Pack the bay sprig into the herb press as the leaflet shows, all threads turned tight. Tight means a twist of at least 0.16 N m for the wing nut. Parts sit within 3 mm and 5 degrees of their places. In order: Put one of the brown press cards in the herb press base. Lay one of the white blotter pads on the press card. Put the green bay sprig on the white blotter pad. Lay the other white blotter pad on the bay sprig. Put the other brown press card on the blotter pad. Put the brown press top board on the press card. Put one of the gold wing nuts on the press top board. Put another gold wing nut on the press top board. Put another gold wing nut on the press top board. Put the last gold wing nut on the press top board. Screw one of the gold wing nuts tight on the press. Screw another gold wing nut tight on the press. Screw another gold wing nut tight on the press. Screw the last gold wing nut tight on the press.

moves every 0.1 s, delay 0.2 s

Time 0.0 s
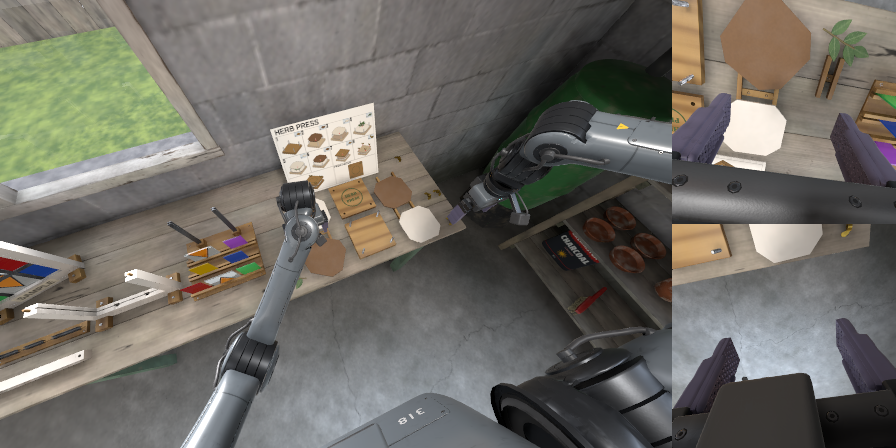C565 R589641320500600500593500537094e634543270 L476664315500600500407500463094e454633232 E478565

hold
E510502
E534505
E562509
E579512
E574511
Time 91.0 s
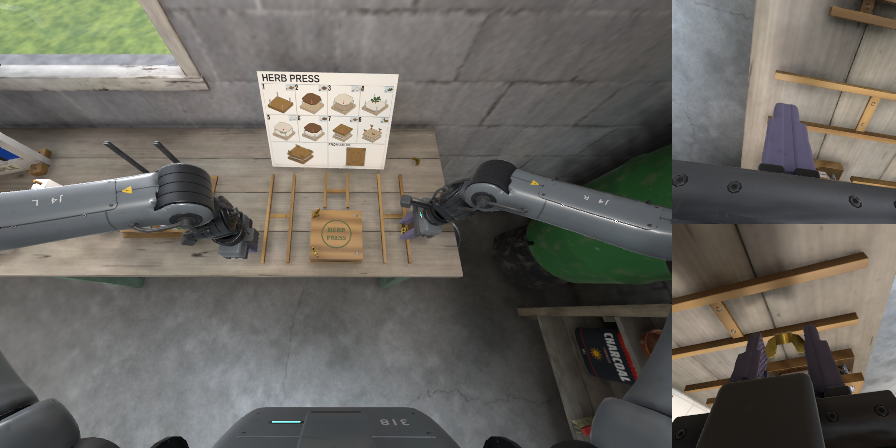C569 R546664305463593504492501400037e622566258 L439651288500600500501500600000e376554264 E500569

R449482475509520532500
R454482477509520529500
R467489484507516521500
R481497490504511513500
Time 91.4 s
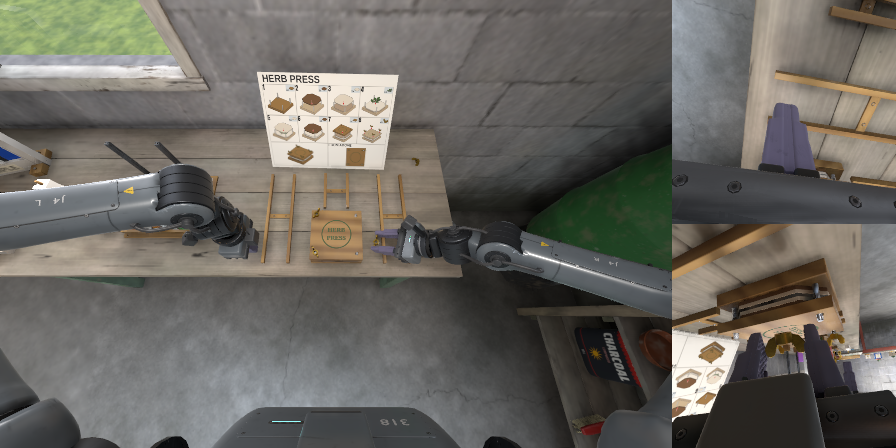C569 R523656294427563528466503406037e632578242 L439651288500600500501500600000e377554264 E500569

R490501495502506507500
R496502497
R499501499
hold
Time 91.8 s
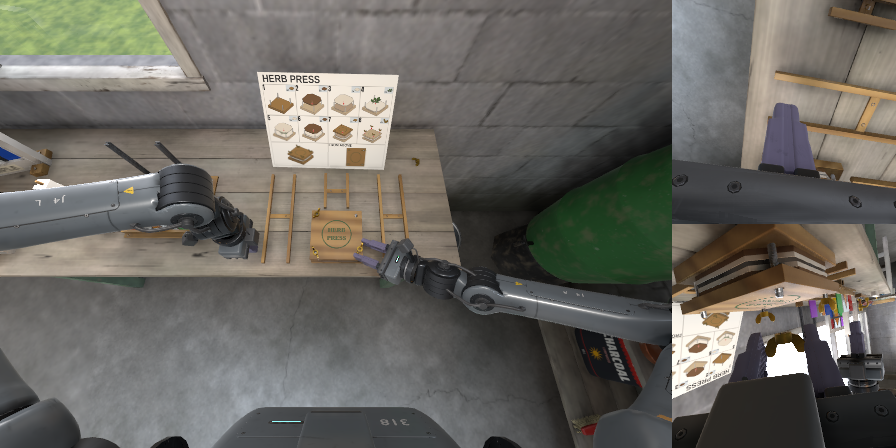C569 R513654289422544545450500413037e632588239 L439651288500600500501500600000e377554264 E500569

hold
R499509500e497503505
R498517500e494508507
R498517500e495509505
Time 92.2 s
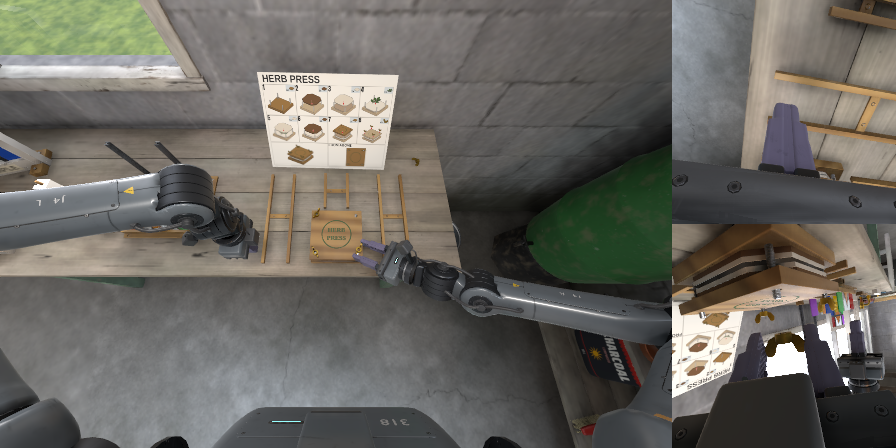C569 R512654289422543546450500414037e631588239 L439651288500600500501500600000e377554264 E500569

R500514500e496507503
R501510500e497505502
R500507500
R499504500
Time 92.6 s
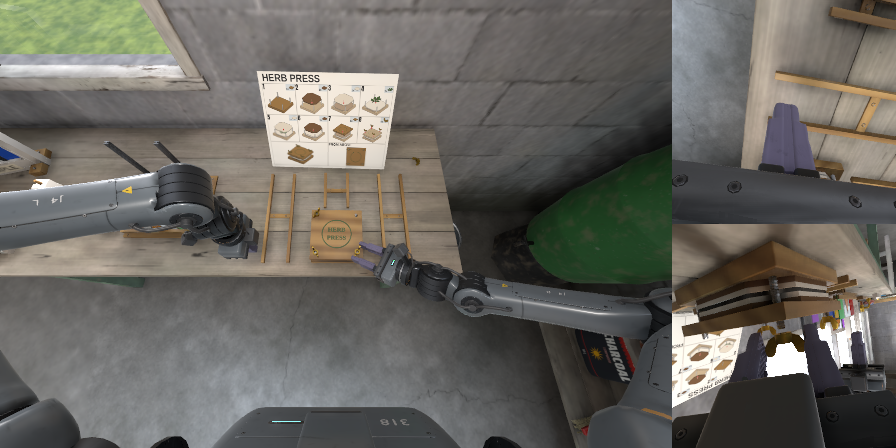C569 R512661289422543545450500414037e629591241 L439650288500600500501500600000e376554264 E500569

R499502500500500500500
hold
hold
R499503500500500500518
hold
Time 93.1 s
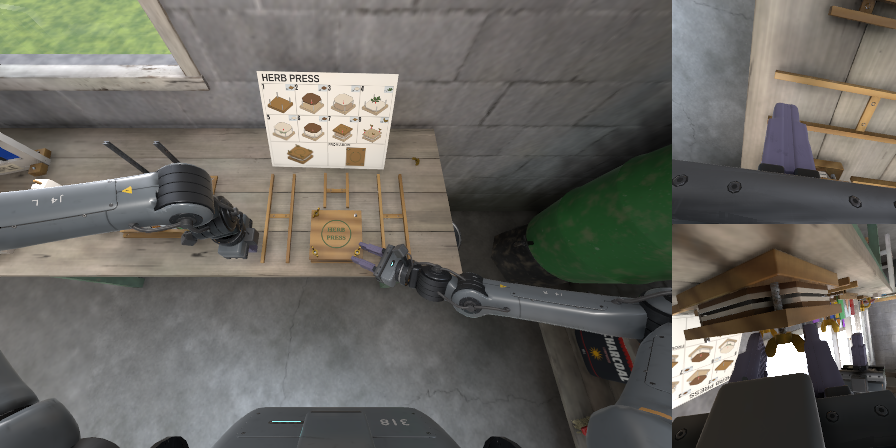C569 R512661289422542546450500414037e629592241 L440650288500600500501500600000e376553264 E500569

hold
hold
R500500500
hold
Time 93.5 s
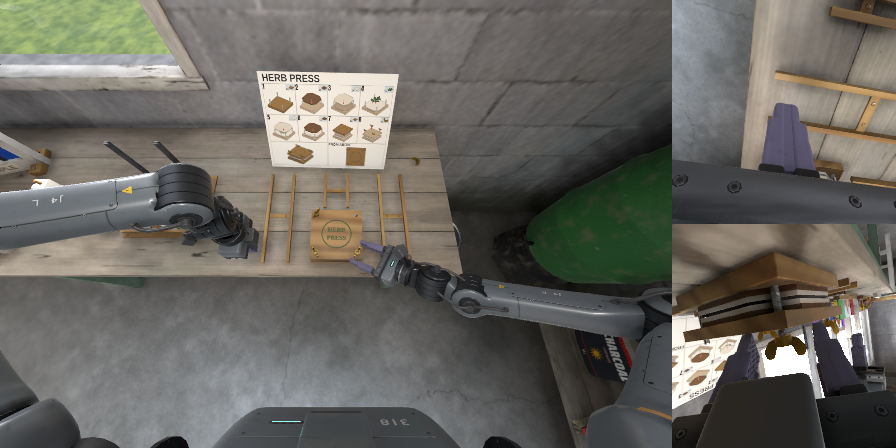C569 R512662289422542546450500414055e629592241 L439650288500600500501500600000e377554264 E500569

R503496499
R505489497
R512483497500499498500
R520480499501497494500
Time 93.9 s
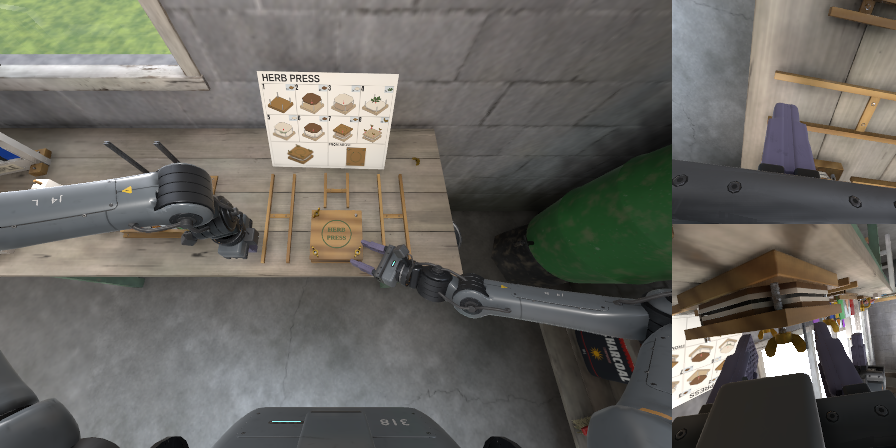C569 R513661289422542546450500414055e629591241 L439650288500600500501500600000e377553264 E500569

R529486508502494487500
R537499521503490478500
R543508530503488473500
R546511533502488471500e497478514
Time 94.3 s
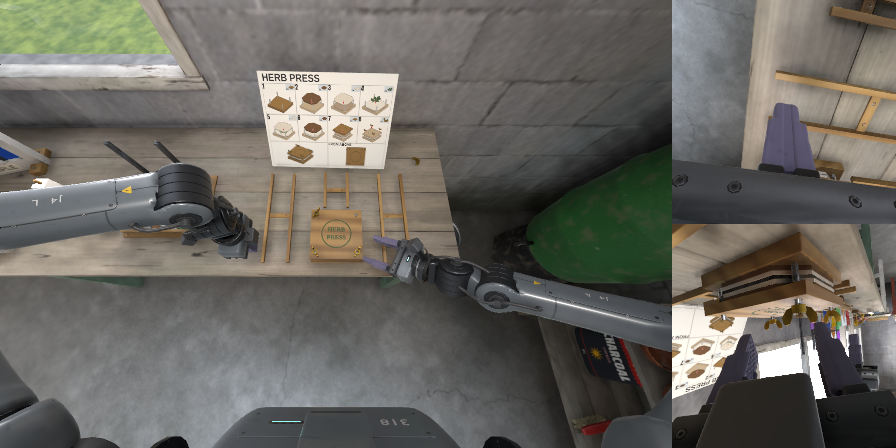C569 R523654290426553542456509411055e635582235 L439650288500600500501500600000e376553264 E500569

R547511533501489471500e493479521
R546510533500491471500
R547510533499493472500
R547510533498494472500
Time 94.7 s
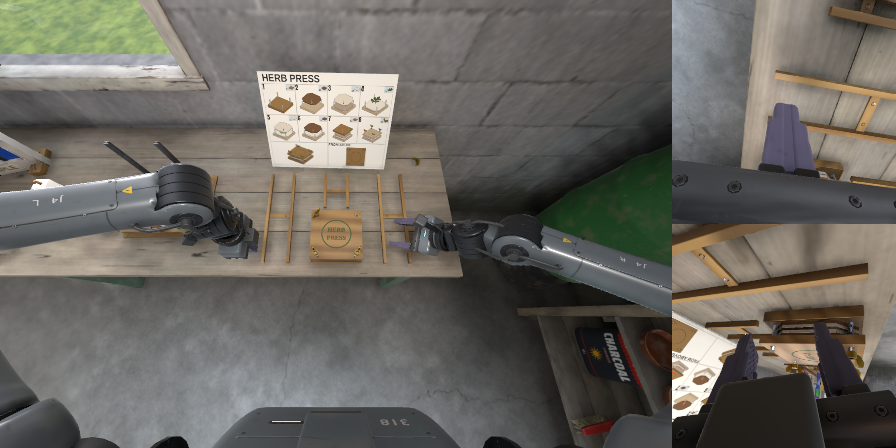C569 R543659304448579532480526405055e634572239 L439650288500600500501500600000e376553264 E500569

R548510533496495473500
R547509533496496474500
R547508533495498475500e470488536
R547507532494500476500e467489536
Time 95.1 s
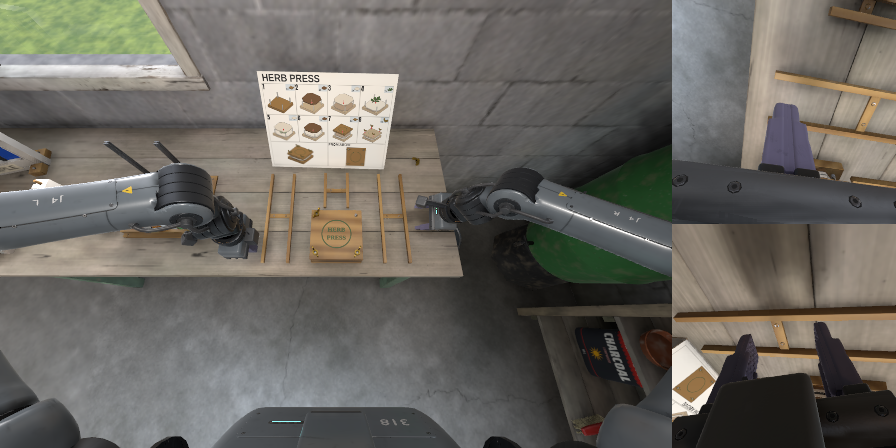C569 R564663318481595525499526403055e628567252 L439650288500600500501500600000e377554264 E500569

R547507533494502477500
R547507532493504478500
R546506532492505480500
R545507531491506482500
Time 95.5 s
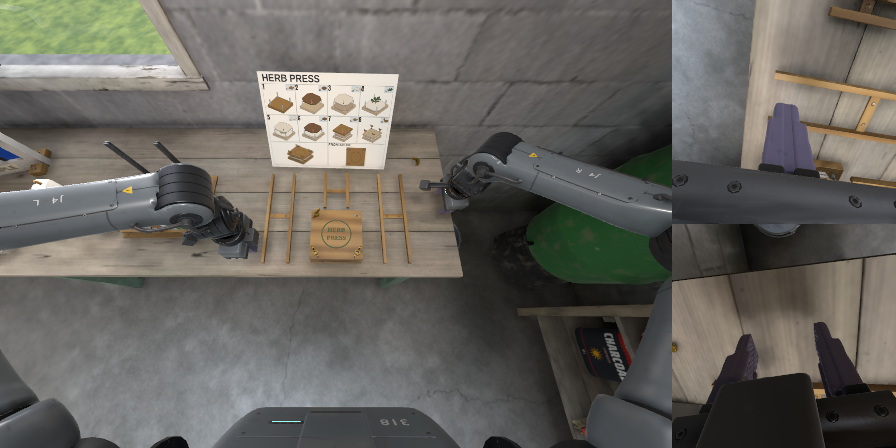C569 R583666331510598518505517402055e614563266 L439650288500600500501500600000e377554264 E500569

R541506528492507485500e445516529
R532505523494506489500e447519523
R520503517496504493500e457520513
R508502508e478513506
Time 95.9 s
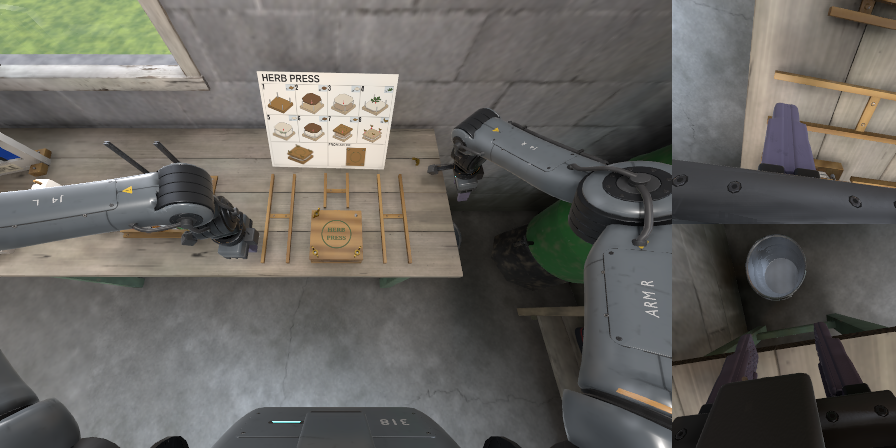C569 R604668345538593501498502400055e594567280 L439650288500600500501500600000e377554264 E500569

R502501502
hold
hold
B500497504
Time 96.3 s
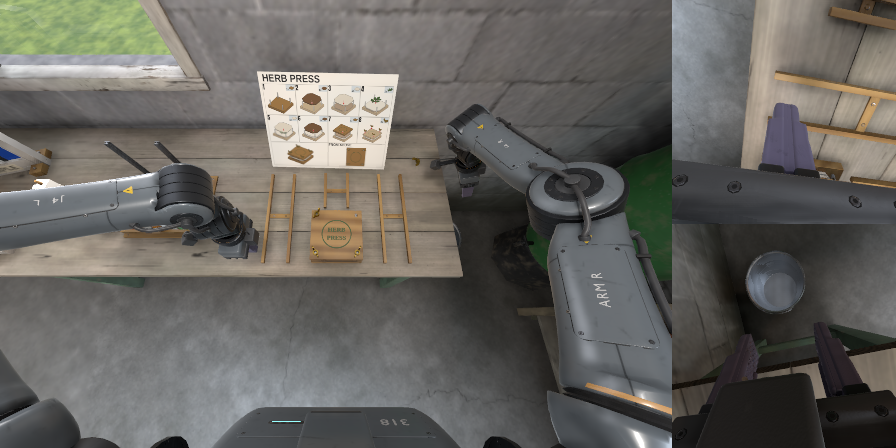C569 R608669348542591498495500400055e583573284 L439651288500600500501500600000e377554264 E500569

B498491515
B496482530
B495474544
B494467556
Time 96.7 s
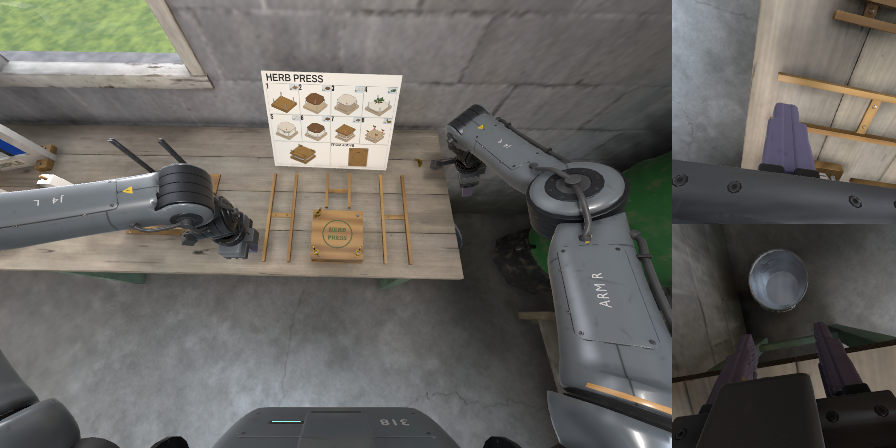C569 R608669348542591498495500400055e583573283 L439650288500600500501500600000e377554266 E500569

B494462565
B494459569
B494459569
B494462564
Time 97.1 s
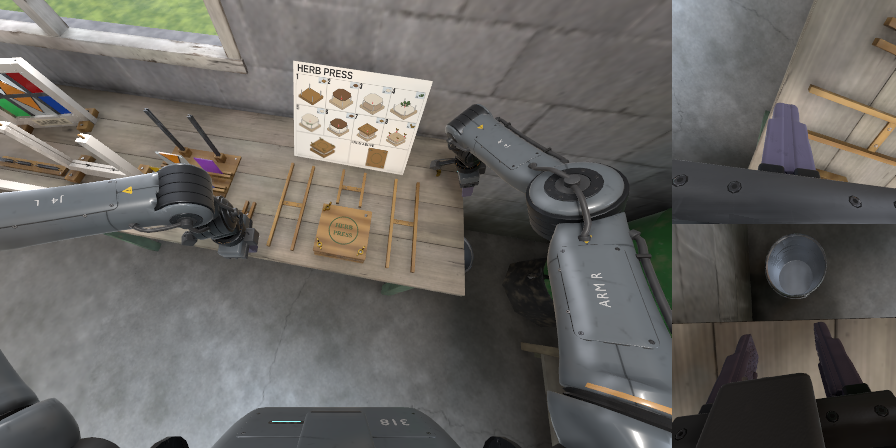C569 R608669348542591498495500400055e583573284 L439651288500600500501500600000e377554264 E500569

B494467557
B495473546
B496481532
B498491516
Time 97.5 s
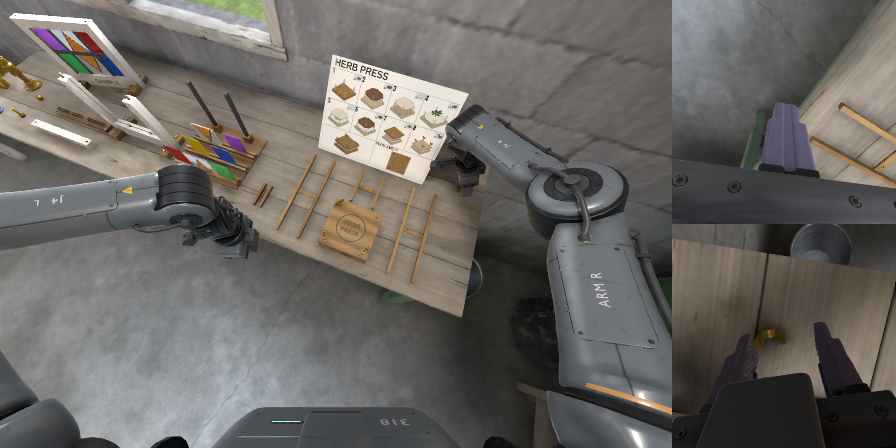C569 R608669348542591498495500400055e583573284 L440651288500600500501500600000e376554264 E500569

hold
hold
hold
hold
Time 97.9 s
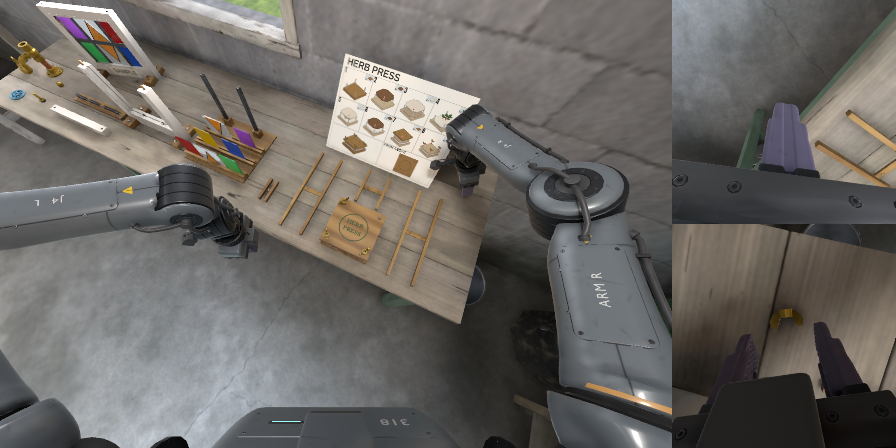C569 R608669348542591498495500400055e583573284 L440651288500600500501500600000e376554264 E500569

hold
hold
R501501500
R506508499500501500500
R510516498500502500500
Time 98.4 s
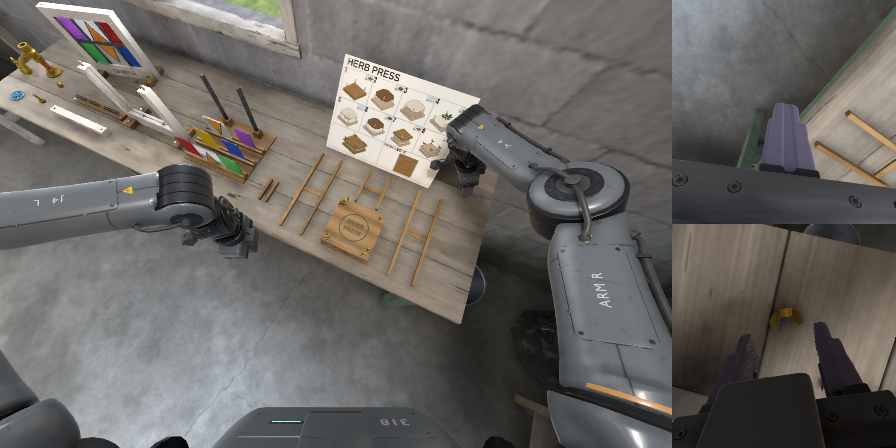C569 R608669348542591498496500400055e583573284 L439651288500600500501500600000e377554264 E500569

R510520498
R509518499
R507514499
R505509500
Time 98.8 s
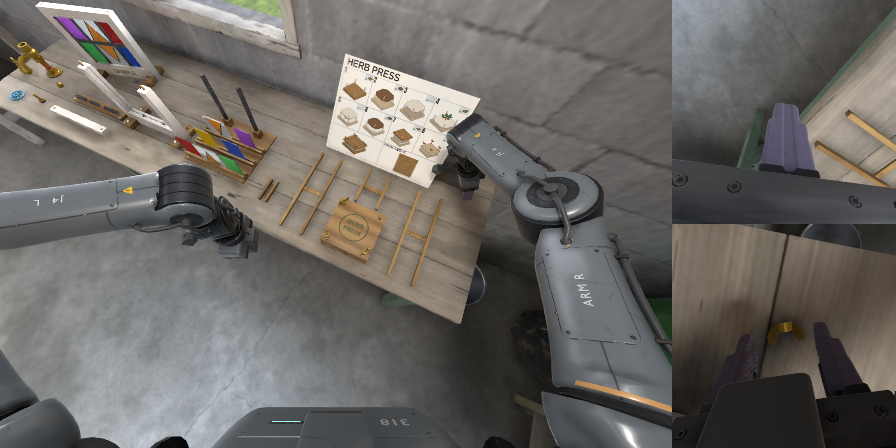C569 R612676347542591497494500400055e581578283 L439651288500600500501500600000e377554264 E500569

R503504500
hold
R500501500
R499501500500500500460
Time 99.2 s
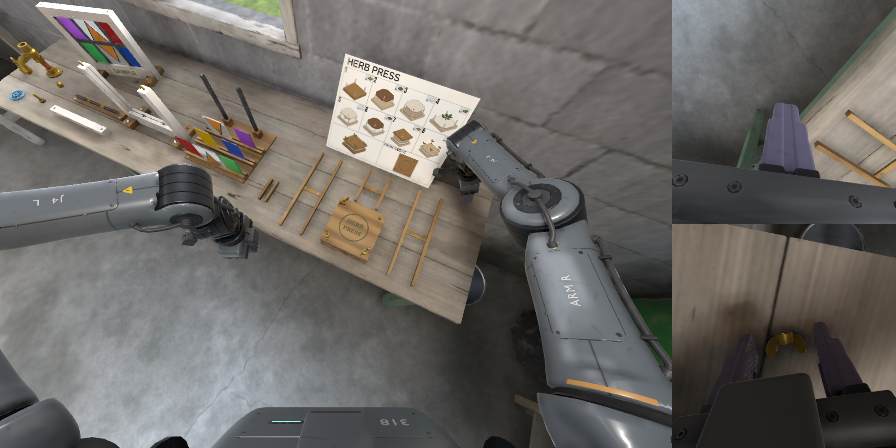C569 R614679347542591497494500400055e580582283 L439651288500600500501500600000e377554264 E500569

R499500500500500500460
R500500500500500500460
hold
R500500500500500500460
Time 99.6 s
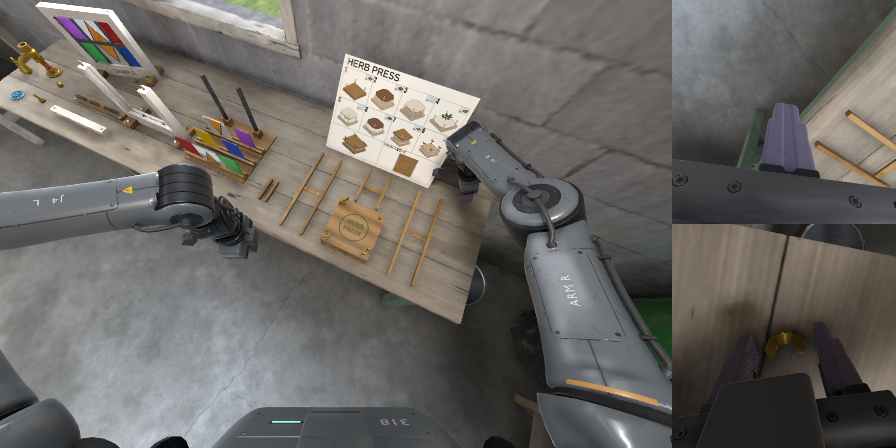C569 R614679347542591497494500400048e579583283 L439651288500600500501500600000e377554264 E500569

hold
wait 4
R500491500
R498483499500501501500
R489478496498501507500
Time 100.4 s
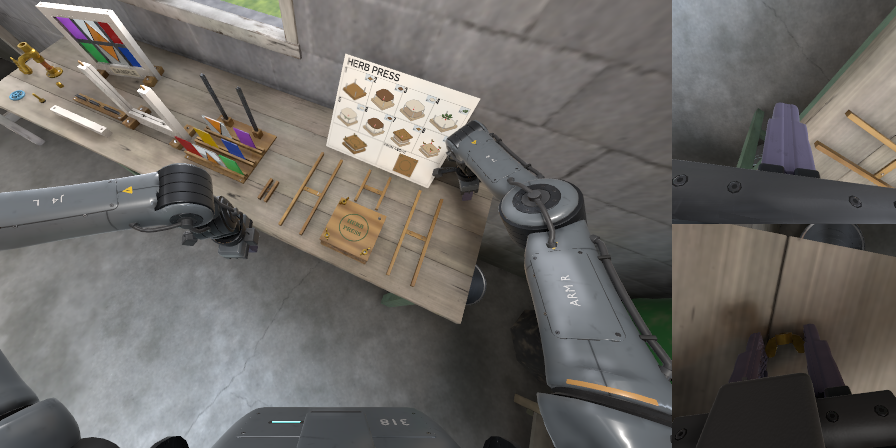C569 R614679347542591497494500400037e579583283 L439651288500600500501500600000e377554264 E500569

R475479490496501515500
R460483484495501524500
R449488479494501530500
R444490478495501533500
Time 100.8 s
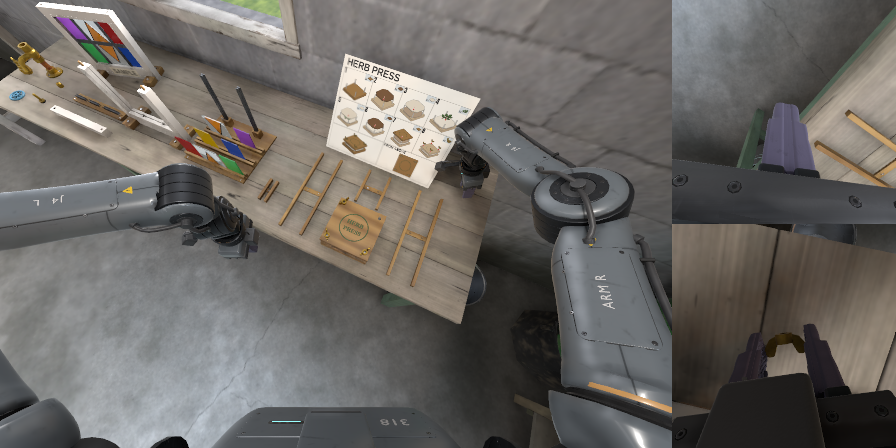C569 R608671345532595495493497400037e587573282 L439651288500600500501500600000e376554264 E500569

R442490479496502534500e531494484
R443489479497502534500
R442488479498501533500
R443487479500501532500
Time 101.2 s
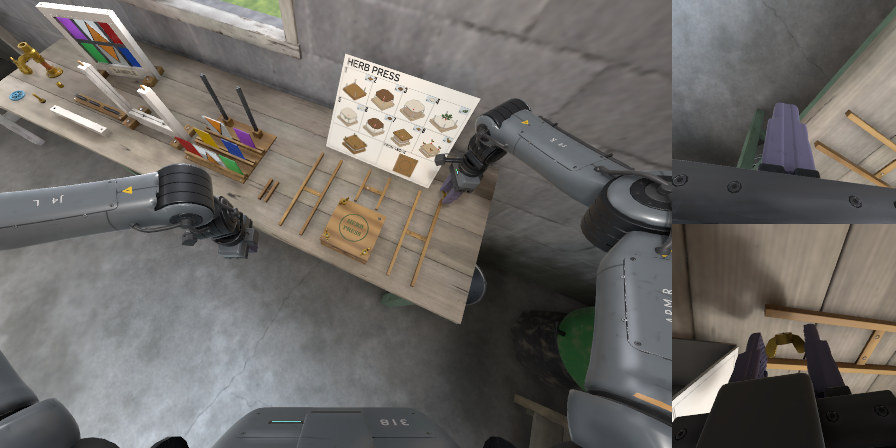C569 R585666336486598488495487401037e601568276 L439651288500600500501500600000e376554264 E500569

R444486480502501532500
R446485480503500531500
R446485481504500530500
R447485481506499528500
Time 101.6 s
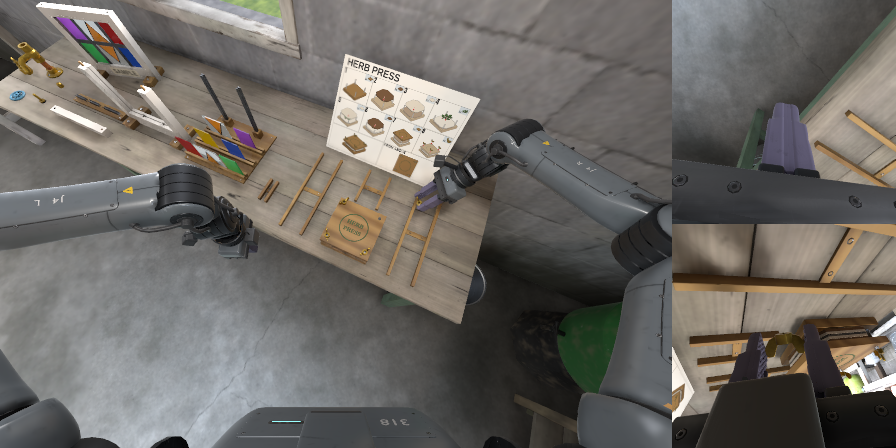C569 R563661328447584488500486401037e614574266 L439651288500600500501500600000e377554264 E500569

R451486481506498526500
R465492487505499519500
R480499492503499511500
R491502496502499506500
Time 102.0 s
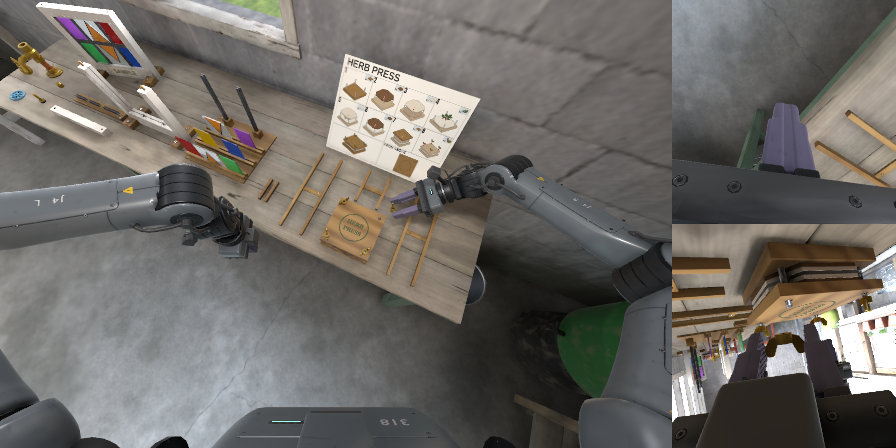C569 R540654320417556492506494400037e621584257 L439651288500600500501500600000e377554264 E500569

R495502498
hold
hold
hold
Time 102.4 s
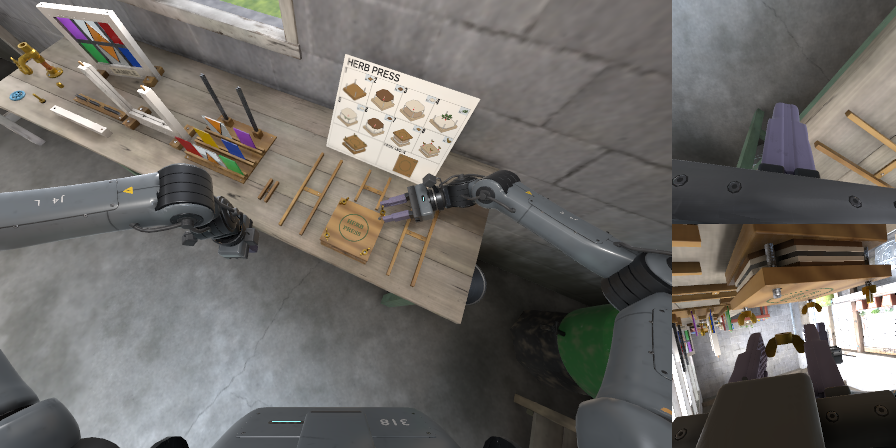C569 R531653317410542493508500400037e621589255 L439651288500600500501500600000e377554264 E500569

R500510500
R500518500
R499518499
R499514500
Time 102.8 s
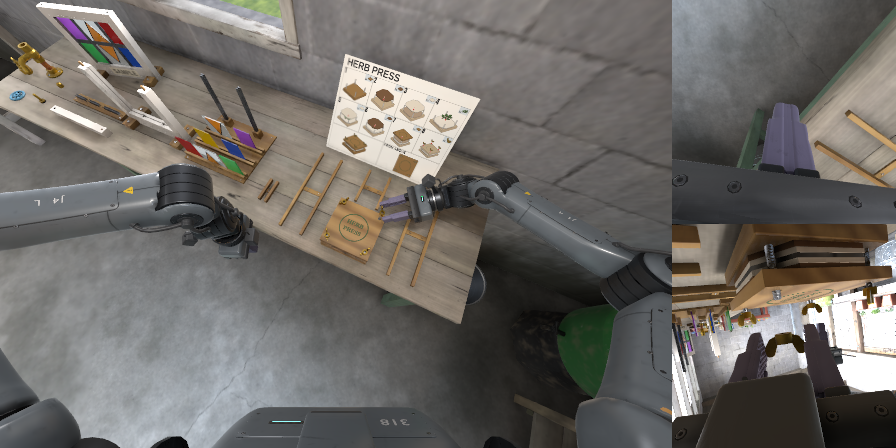C569 R531654317410542493508500400037e620589255 L439651288500600500501500600000e377554264 E500569

R500510501
R500508500
hold
R500503500
